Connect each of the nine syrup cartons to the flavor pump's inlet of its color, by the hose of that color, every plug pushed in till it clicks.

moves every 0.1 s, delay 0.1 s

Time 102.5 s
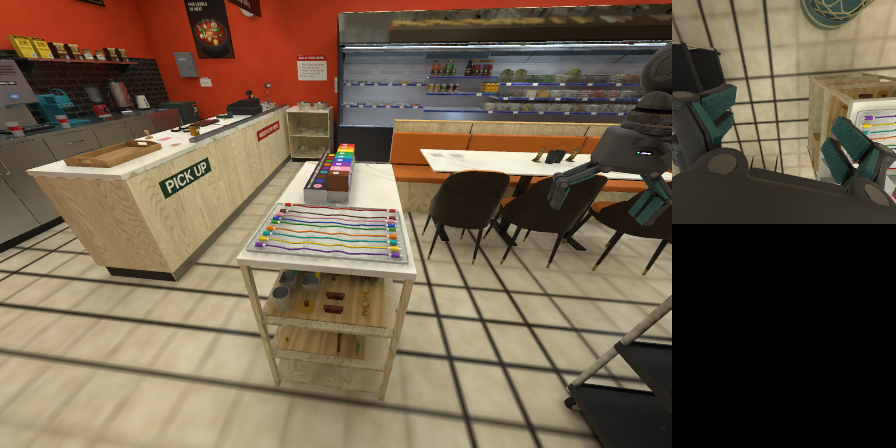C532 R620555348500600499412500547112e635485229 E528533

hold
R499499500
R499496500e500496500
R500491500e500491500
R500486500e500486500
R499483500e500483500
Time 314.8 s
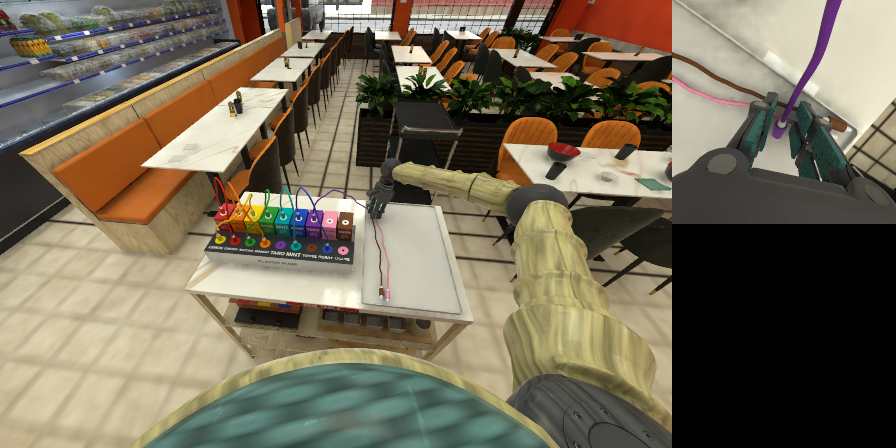C546 R542687449483598496481500598027e616595356 E489546

hold
R500499499500500501473
hold
R500500499500500500500
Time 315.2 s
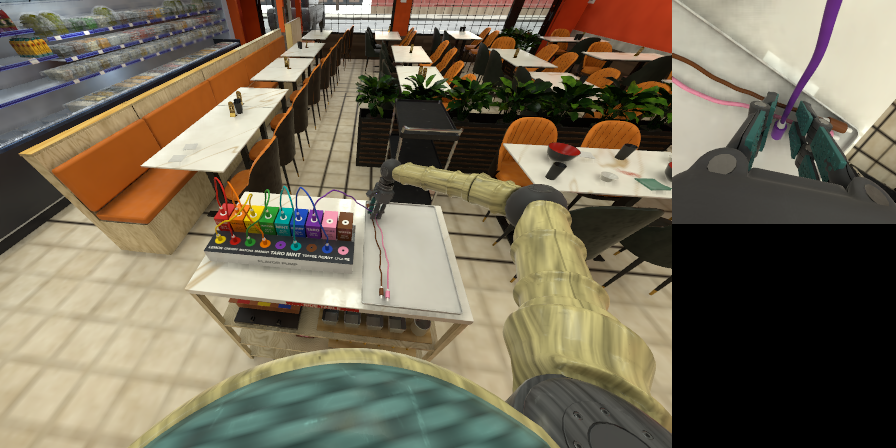C546 R542687449482598496481500598024e616595356 E489546

R499500500
hold
hold
hold
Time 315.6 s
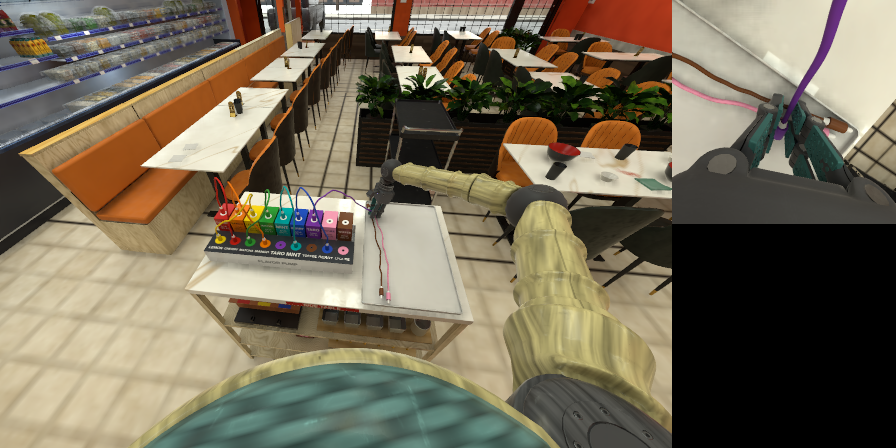C546 R542687449482598496481500598014e616595356 E489546

R499493499
R499484499e504496497
R497473498500502499500e504491499
R493465494500505498500e506483499
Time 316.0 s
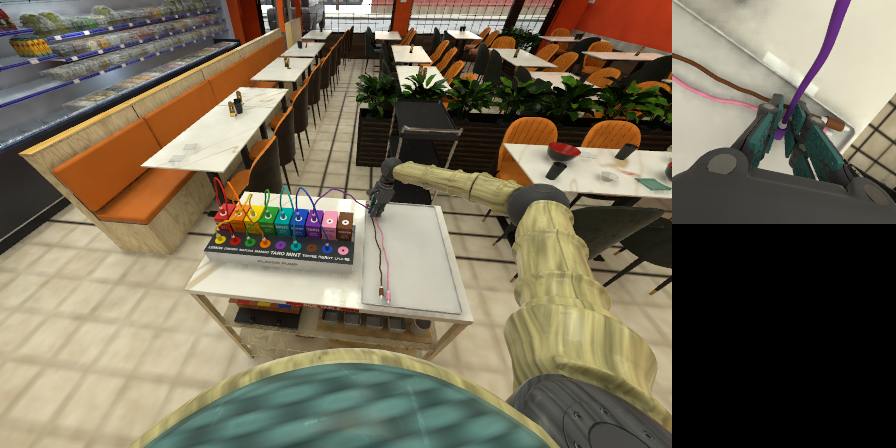C546 R542685449482598497481500598014e617595356 E489546

R486456490500509497500e506480499
R481451487499513496500
R477450484499515495500
R474452481499517494500
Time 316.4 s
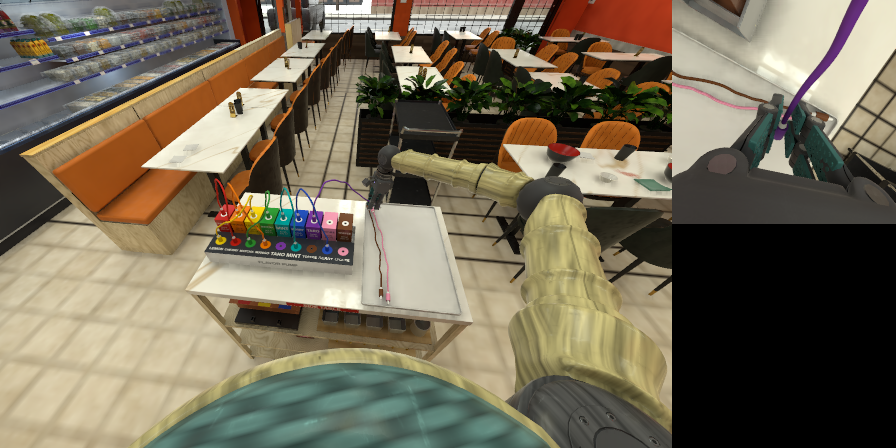C546 R537669446486599499494500600014e619588355 E489546

R473454478500517494500
R474457475500516496500
R476460469500516498500e502483499
R478463464501516501500e509488494
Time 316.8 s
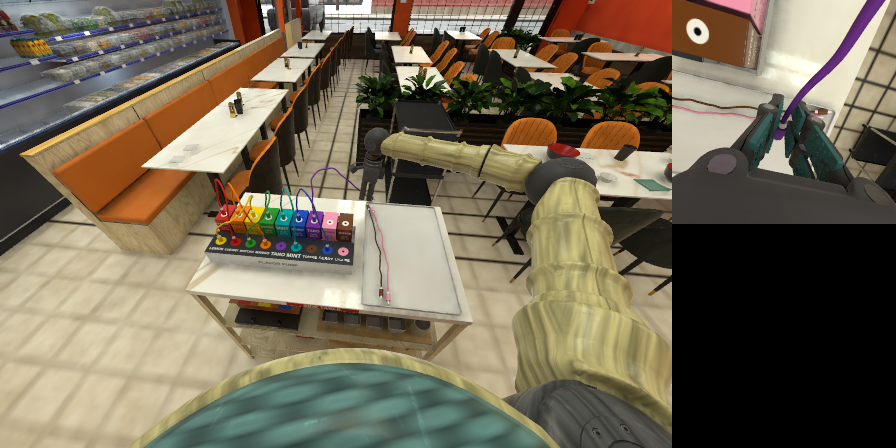C546 R526649436493600502519499598014e619576356 E489546

R480468458502515503500
R481471454503515505500
R481473452503515506500
R481472452502515506500
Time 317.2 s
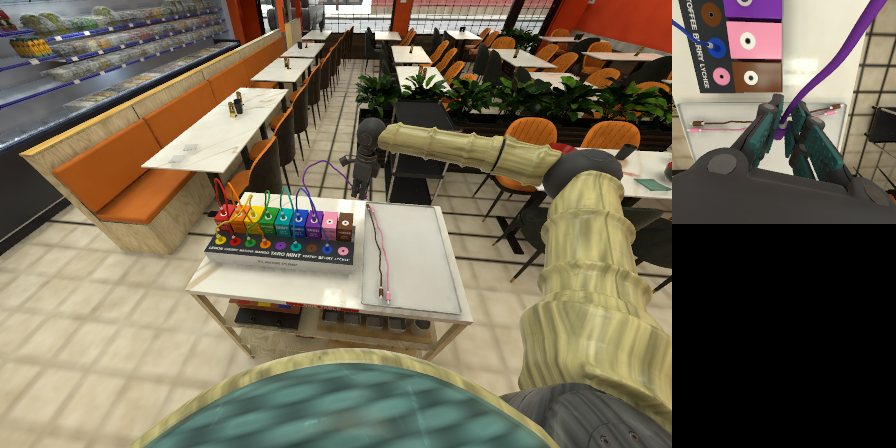C546 R517634419491599508541497591014e624570353 E489546

R481473453502515506500e513493490
R479474453502515507500e510495492
R475479457503514507500e504496497
R469483462504514506500
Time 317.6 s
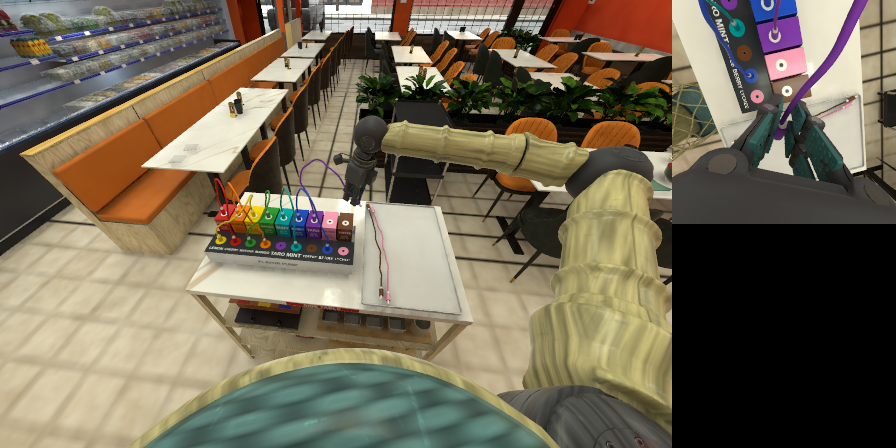C546 R509622399485598515561497579014e630567348 E489546

R461491469505513506500
R453496476506512506500
R447501480507512505500e462498526
R445504482508513505500e453500529
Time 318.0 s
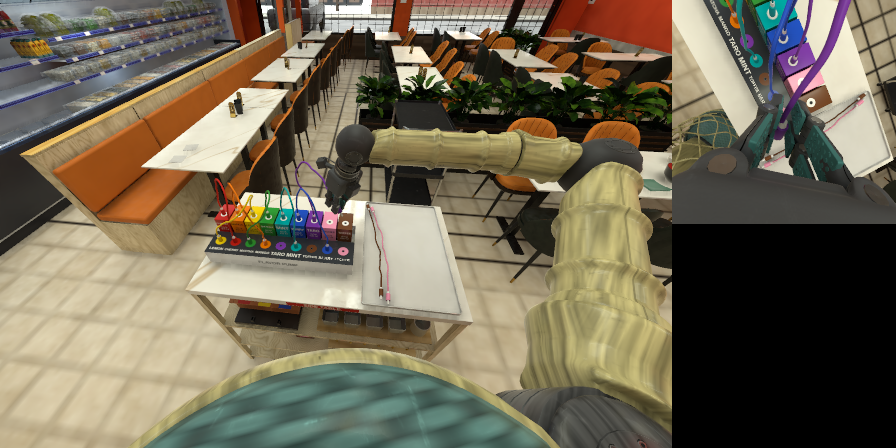C546 R493617385480594526576498565014e623564353 E489546

R444505484508515506500e445503530
R445504484508516506500e441502529
R445505483509517505500e434502528
R447507484509518505500
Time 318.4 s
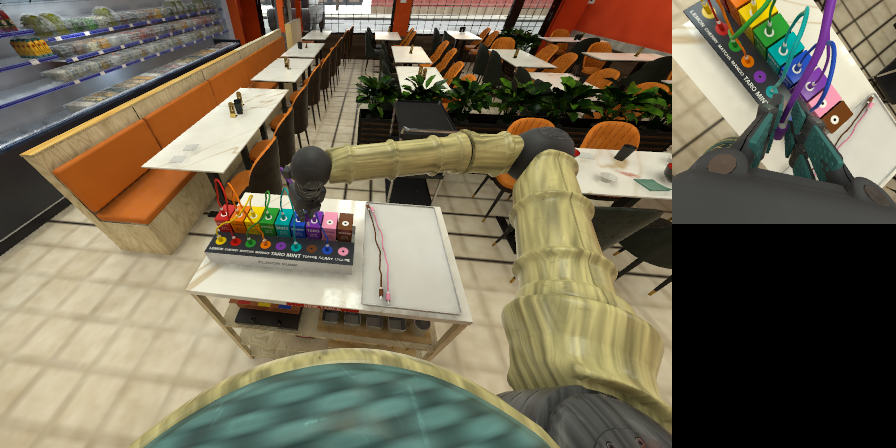C546 R470620378480589541588498547014e600565366 E489546

R452514487511517506500
R459522490514516506500
R470533493517514505500
R479543497519511504500
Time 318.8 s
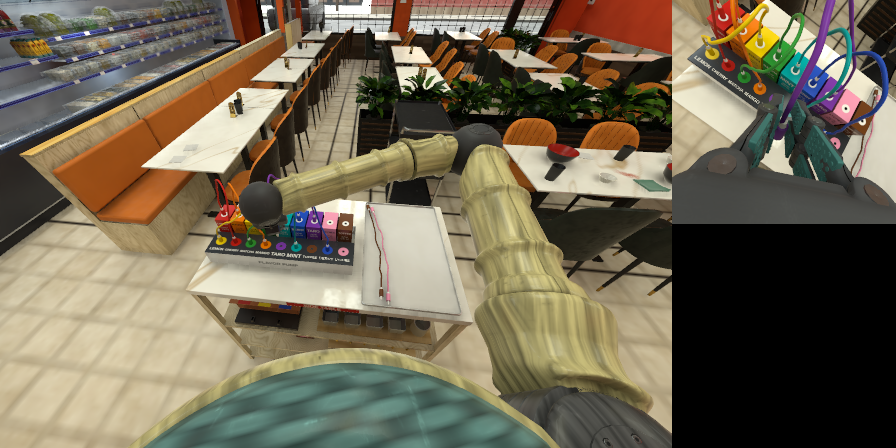C546 R449626372487579559597499523014e571568375 E489546

R485549501521509503500
R489550505520509502500
R493546511517509501500
R497542517514508501500
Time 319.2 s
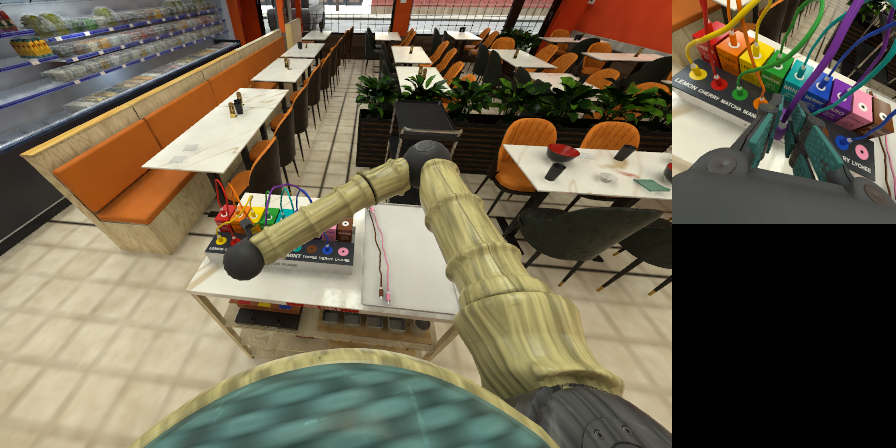C546 R441645372494558581600500507014e549579376 E489546

R501532524509507500500
R504524529505507499500
R505516531502506500500
R504512528501505500500
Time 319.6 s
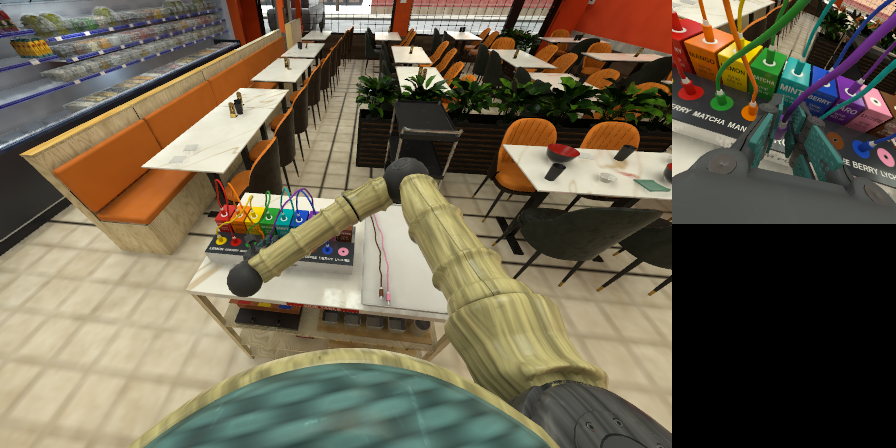C546 R441660382504545589600500496014e541589375 E489546

R503508524
R502506519500502500500
R502504512
R502503507
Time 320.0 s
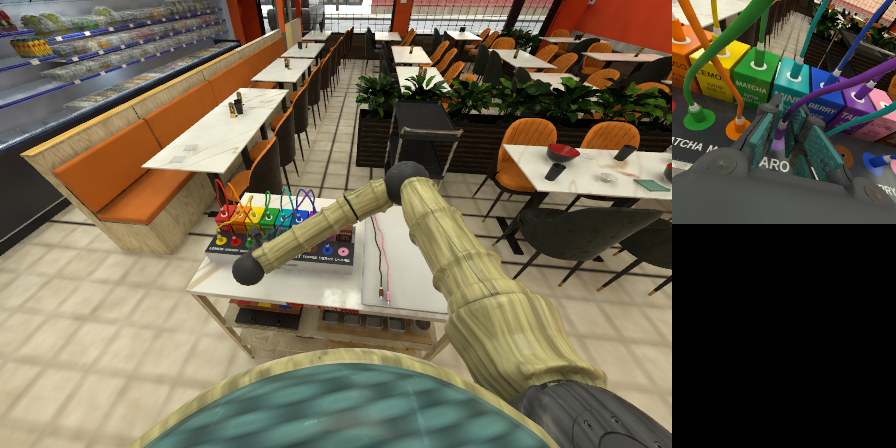C546 R442664393509545589600500490014e542591375 E489546

hold
hold
hold
R501503501499500500500
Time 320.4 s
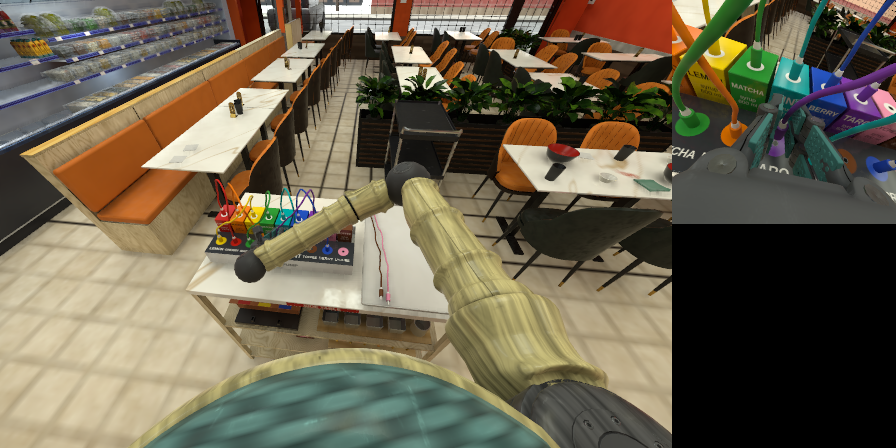C546 R442665394509545589599500490014e543591375 E489546

R502507501498500500500
R501508501498500500500
R500506501
R500506502
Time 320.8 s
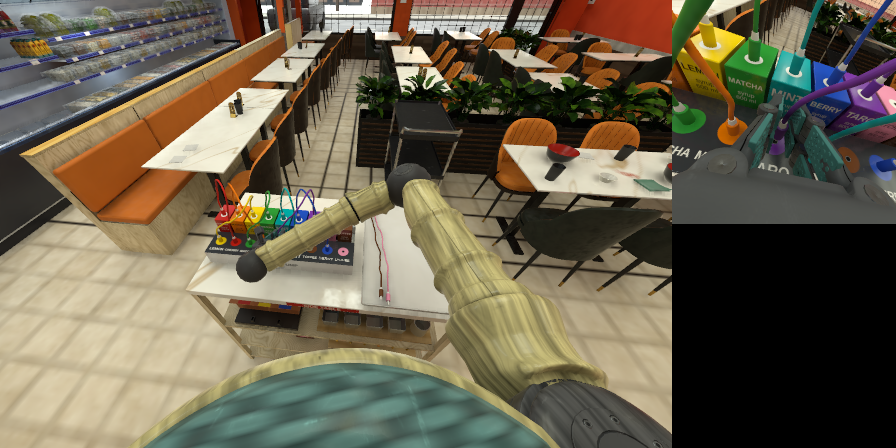C546 R443667395509547588599500490014e543592375 E489546

R501508502
R501509501
R500511500
hold
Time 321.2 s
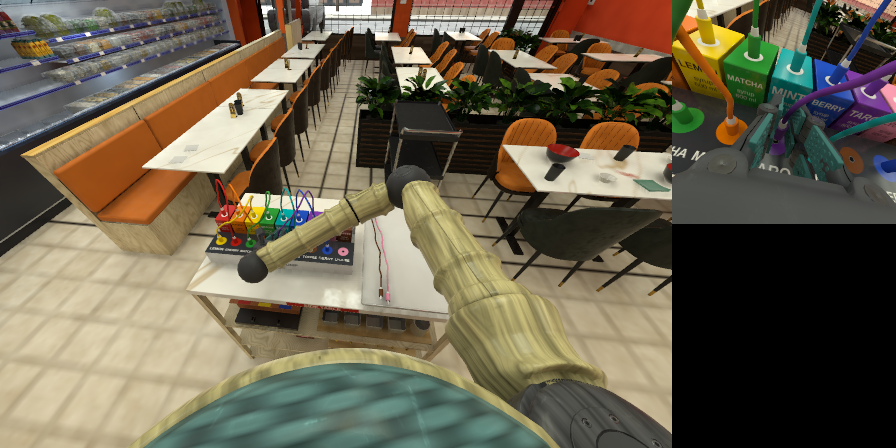C545 R443669396509546589599501490014e543594376 E489546

R500512501
hold
hold
R500504501
R500498501499500499500
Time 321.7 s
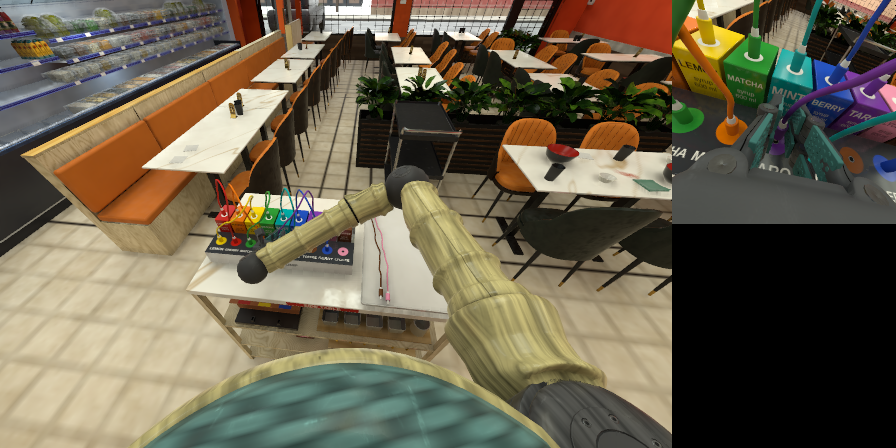C545 R443669396509545589599500490014e543594376 E489546

R500496499
R500496497
R500498496
R499501499
